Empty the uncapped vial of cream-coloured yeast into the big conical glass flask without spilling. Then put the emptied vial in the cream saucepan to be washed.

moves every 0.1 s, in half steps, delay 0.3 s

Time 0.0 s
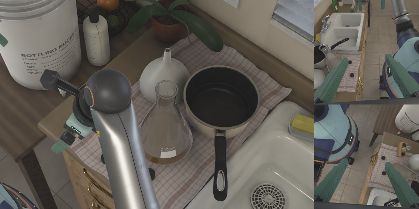C557 R459707368463590522547498588080e496697300 L415704407568556452444497417080e345732457

hold
R500506500 L500504500
R500518500e500518500 L500518500e500518500
R500532500e499534501 L500534500e500534500
R500544500e500544500 L500546500e499544501
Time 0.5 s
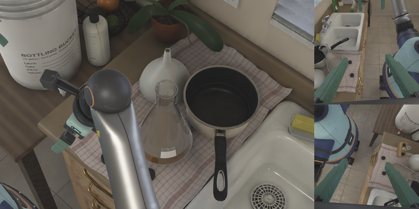C557 R459707368463590522547497588080e496697300 L415704407568556452444497417080e345732457

R500554500e504548496 L500554500e494550500
R500550500e503546497 L500550500e497548500
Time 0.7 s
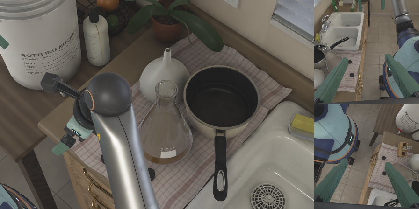C557 R459710368463590522547498588080e496698299 L415707407568556452444497417080e345734457

R500542500e500542500 L500540500e500542500
R500540500e500542500 L500540500e501540501
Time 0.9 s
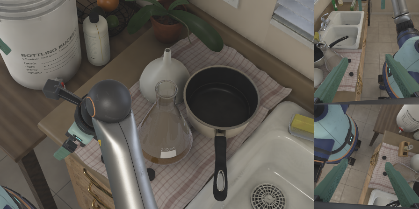C557 R459714368463590522547498588080e496703299 L415711407568556452444497417080e345739457

R500538500e500540500 L500540500e501540501
R500530500e497536503 L500532500e506534500
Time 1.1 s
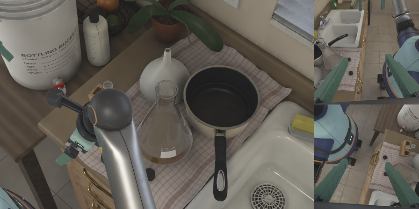C557 R459719368463590522547498588080e497708299 L415716407568556452444497417080e344744457

R500516500e495522506 L500514500e507518498
hold
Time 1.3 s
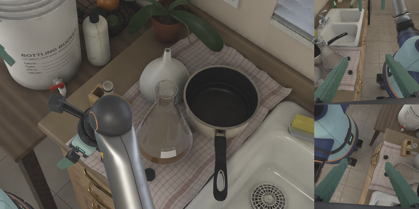C557 R459724368463590522547497588080e497713299 L415721407568556452444497417080e344749457

hold
hold
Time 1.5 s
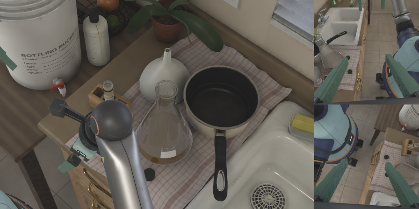C557 R459728368463590522547498588080e497717299 L415725407568556452444497417080e345753457

hold
R500520518506504505500
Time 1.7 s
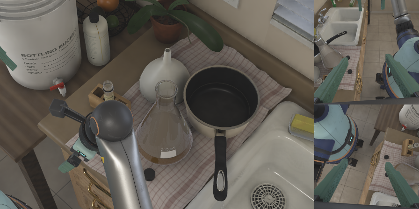C557 R459728368463590522547498588080e496718300 L415725407567556452444497417080e345753457

R498538541513508512500
R499554558518510519500
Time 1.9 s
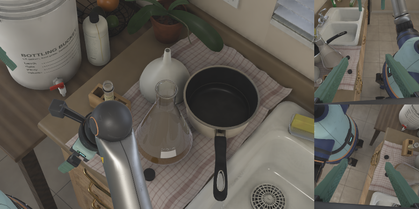C557 R459728368463590522547497588080e496718300 L415725407567556452444497417080e345753457

R499564569522512523500
R498568574524512524500e533548484
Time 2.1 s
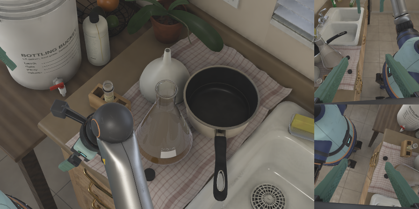C557 R459730370462589524548497588080e497719299 L415725407568556452444497417080e345753457

R498572577525512526500e530548487
R498570577525512526500
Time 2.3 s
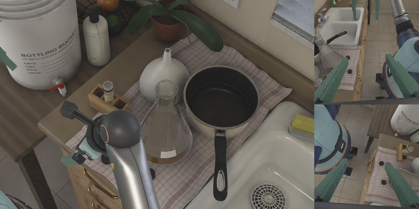C557 R458737378455583534553494585080e501723298 L415725407568556452444497417080e345753457

R501568576525514526500
R503568575525514526500
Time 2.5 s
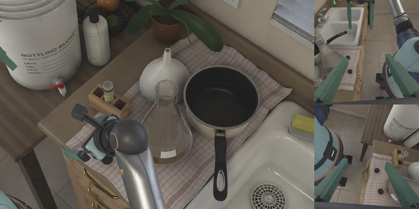C557 R458745386450575543557491582080e504728297 L415725407568556452444497417080e345753457

R503570578524514527500
R507570579523516526500
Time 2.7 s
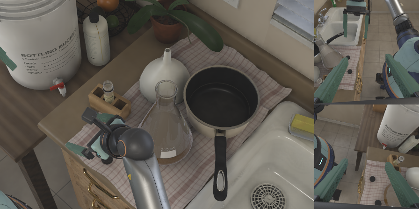C557 R458752394445566552562490578080e508733297 L415725407568556452444497417080e345753457

R508568580520520523500
R510566579515528519500
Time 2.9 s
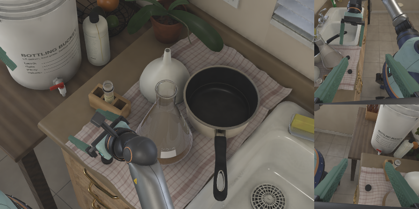C557 R458760403442555560567489574080e511739298 L415725407568556452444497417080e345753457

R514566577511534515500
R515562573508536512500
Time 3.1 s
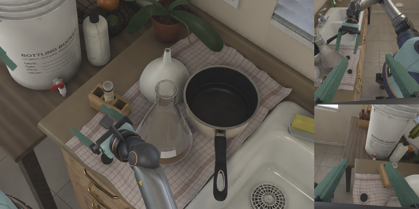C557 R459768411441544568572491569080e514744301 L415725407568556452444497417080e345753457

R515558570505536510500
R515556564505538507500e461430586
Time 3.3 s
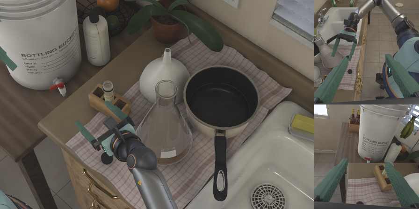C557 R459773418445538574578492562080e515747305 L415725407567556452444497417080e345753457

R517554561503540505500
R520554561502538504500
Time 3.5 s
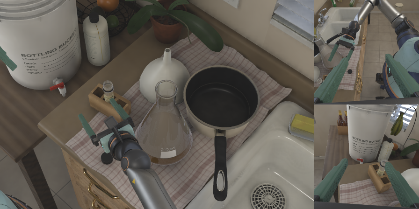C557 R461780426453534582586495551080e515745311 L415725407568556452444497417080e345753457

R520552558502536504500e464492594
R517544547503532503500e478518575
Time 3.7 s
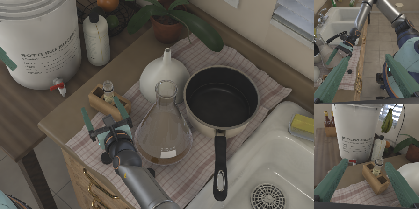C557 R462786433464531588592497539080e511738320 L415725407567556452444497417080e345753457

R510534533501524501500e490526553
R505520518500514500500
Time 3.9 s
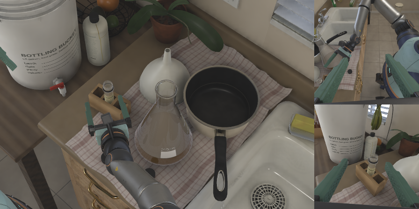C557 R464794441479529593597499523080e506734331 L415725407567556452444497417080e345753457

hold
hold
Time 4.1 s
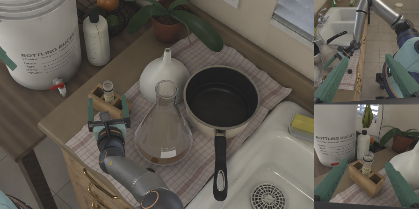C557 R466798446489528595599500512080e504736339 L415725407567556452444497417080e345753457

R500500500
R499504504500500500482
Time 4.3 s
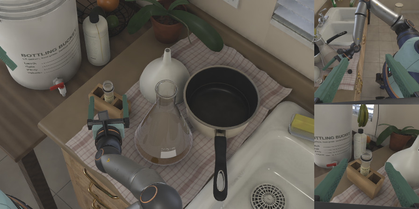C557 R466800447492529596600500508080e503738343 L415725407568556452444497417080e345753457

R497518516e508526512
R496532526e511548521
R497540533
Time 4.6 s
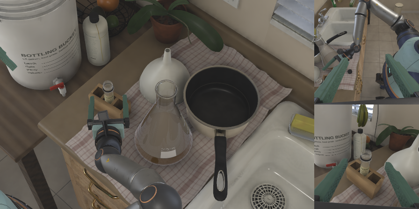C557 R466800447492529596600500508080e503738343 L415725407568556452444497417080e345753457

R496538534501500501500
R496532534
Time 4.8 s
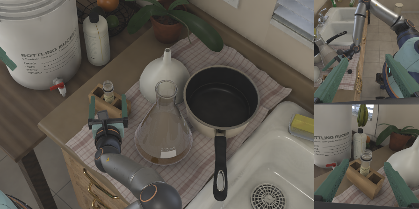C557 R466801449492528596600500508070e503740345 L415725407568556452444497417080e345753457

R497526533
R499520528
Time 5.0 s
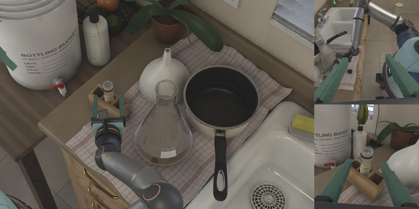C557 R466806452492529596600500508062e504745348 L415725407567556452444497417080e345753457

R498516523
R498508514
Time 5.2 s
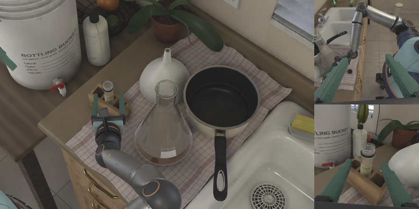C557 R465809456492528596600500508062e503750351 L415725407568556452444497417080e345753457

hold
hold
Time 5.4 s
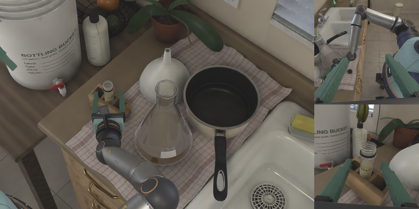C557 R465812459492528596600501508062e502752354 L415725407568556452444497417080e345753457

R500500500500500500460
R500500500500500500460
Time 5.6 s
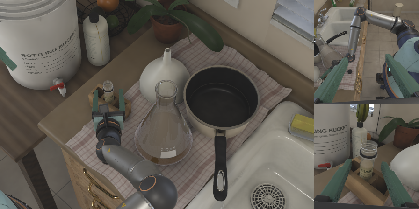C557 R465813461492528596600500508062e502754355 L415725407568556452444497417080e345753457

R500500500500500500460
R500500500500500500460
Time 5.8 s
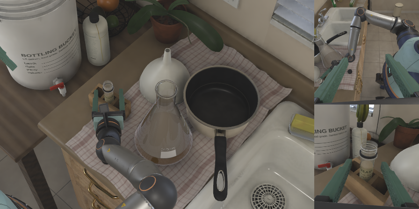C557 R465813461492528596600501508062e502754355 L415725407568556452444497417080e345753457

R500500500500500500460
hold
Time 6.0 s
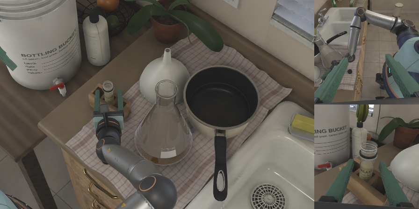C557 R465813461492528596600501508049e502754355 L415725407568556452444497417080e345753457

hold
hold
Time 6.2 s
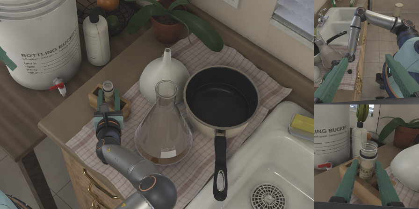C557 R465813461492528596600501508035e502754355 L415725407568556452444497417080e345753457

hold
hold
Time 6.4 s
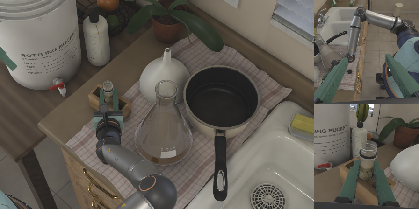C557 R465813461492528596600501508026e502754355 L415725407568556452444497417080e345753457

R500484500
R500466500
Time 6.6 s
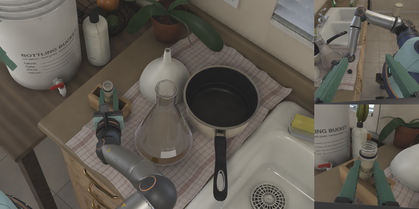C557 R465813461492528596600501508026e502754355 L415725407568556452444497417080e345753457

R500454500
R500448500
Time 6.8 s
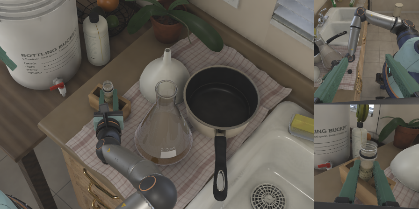C557 R465813461492528596600501508026e502754355 L415725407568556452444497417080e345753457

R500438500
R503430497500502500500
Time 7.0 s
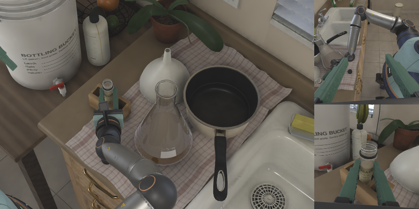C557 R465809461492528596600501508026e501751354 L415725407568556452444497417080e345753457

R516424488500510503500
R530420479502516507500e481430464
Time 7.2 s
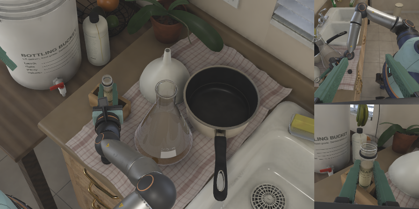C557 R465804461492528596600500508026e501746353 L415725407568556452444497417080e345753457

R537428474505518515500
R537442471508516524500
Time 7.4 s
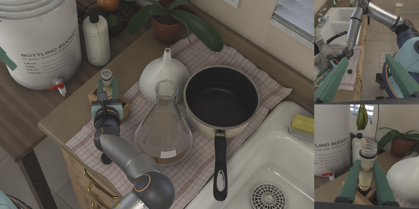C557 R465796461493528596600500507026e499740351 L415725407568556452444497417080e345753457

R537450471511514529500
R537452471513514530500
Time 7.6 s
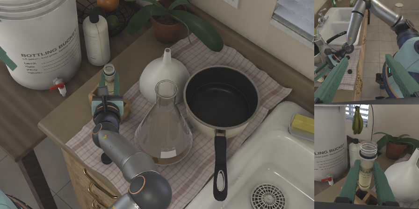C557 R468787459498527596600503501026e497732346 L415725407567556452444497417080e345753457

R537458471511512529500
R535462473510510528500
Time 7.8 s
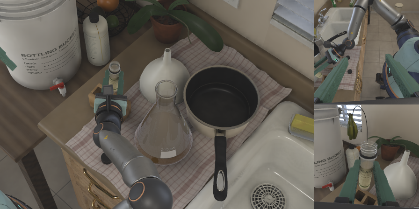C557 R472781456502525597599512495026e499730341 L415725407568556452444497417080e345753457

R533466473509510529500
R530468476509510532500
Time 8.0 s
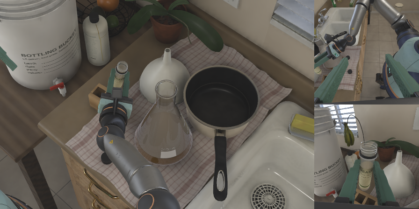C557 R476776452505521598597524491026e502731336 L415725407568556452444497417080e345753457

R526470477509510529500
R524476479507510528500
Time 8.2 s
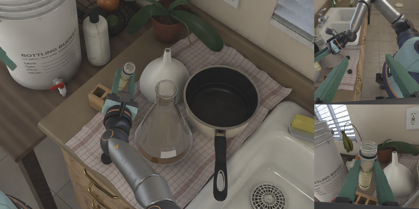C557 R480772450506518598594532488026e506733330 L415725407568556452444497417080e345753457

R520478481507508525500
R519482482506506524500
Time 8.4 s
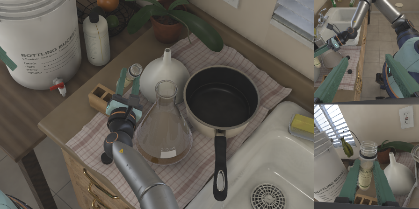C557 R484768446508515598588546485026e508734326 L415725407568556452444497417080e345753457

R516484485505506521500
R512486487504506520500
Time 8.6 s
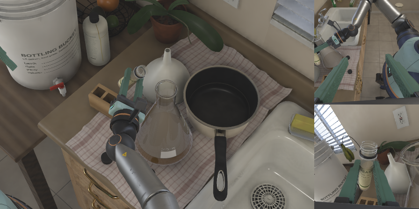C557 R486765444511514598582555484026e509735322 L415725407568556452444497417080e345753457

R509490490504504517500
R508492491504502514500
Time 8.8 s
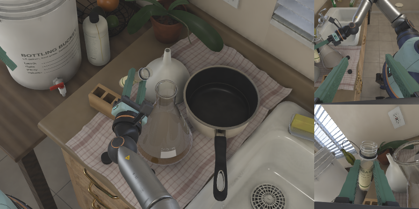C557 R489763442512513598576563483026e510737319 L415725407568556452444497417080e345753457

R505496494
hold
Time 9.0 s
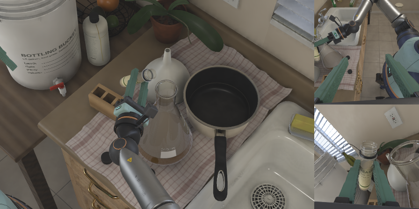C557 R490761441513512598570569482026e511737317 L415725407568556452444497417080e345753457

hold
hold
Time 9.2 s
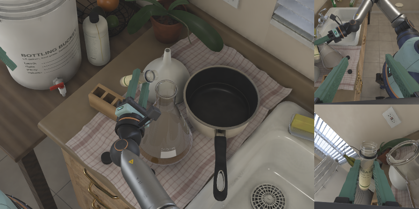C557 R491761440513512598566573482026e512738316 L415725407568556452444497417080e345753457

R501500501500502508500
R501500501502504518500
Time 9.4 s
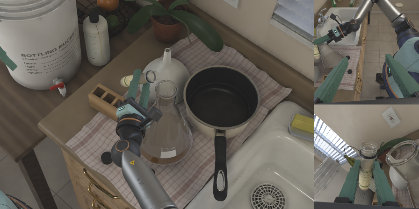C557 R491760439513511598566573483026e512738315 L415725407568556452444497417080e345753457

R504500501503506524500
R506498503504508528500e502504504
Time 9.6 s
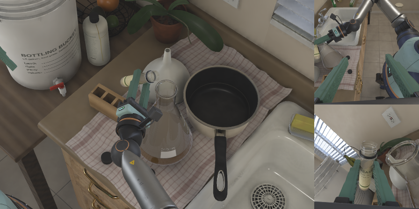C557 R491760439513512598566573483026e512738315 L415725407568556452444497417080e345753457

R506498505504508531500
R503498505504506531500
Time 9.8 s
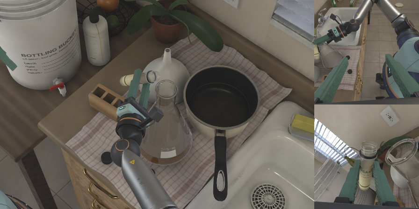C557 R491760439514512598560578482026e512739316 L415725407568556452444497417080e345753457

R503498503504504528500
R503498500504504525500
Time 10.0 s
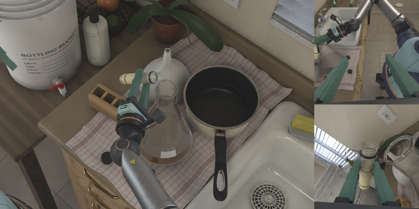C557 R492760440516512598551584481026e512740316 L415725407568556452444497417080e345753457

R500498500503502521500
R500498500501502517500
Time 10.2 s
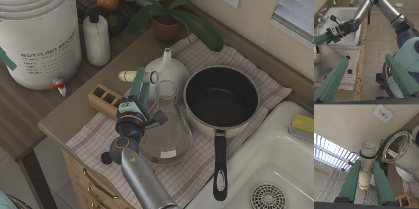C557 R492760440517513598540590482026e513741317 L415725407568556452444497417080e345753457

R500498500499502516500
R500498500501502514500
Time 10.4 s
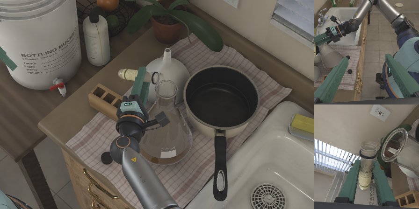C557 R493760440517513598531593482026e513742317 L415725407568556452444497417080e345753457

R500498500502500513500
R500498500501500511500
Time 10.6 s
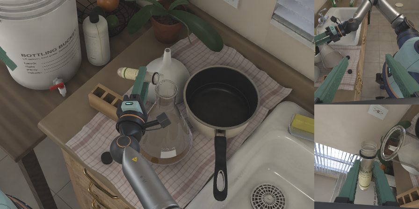C557 R493760440517514598524595483026e513743317 L415725407568556452444497417080e345753457

R500498500501500511500
R497498500501502511500
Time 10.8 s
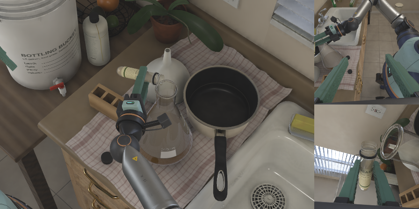C557 R493760440517514598519597482026e513743317 L415725407568556452444497417080e345753457

R500498500501502511500
R500496500501500511500
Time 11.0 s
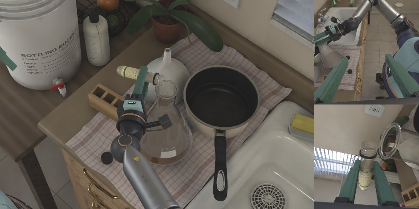C557 R493760440516515598514597483026e514743317 L415725407567556452444497417080e345753457

R501496499502500513500
R500498500502500513500
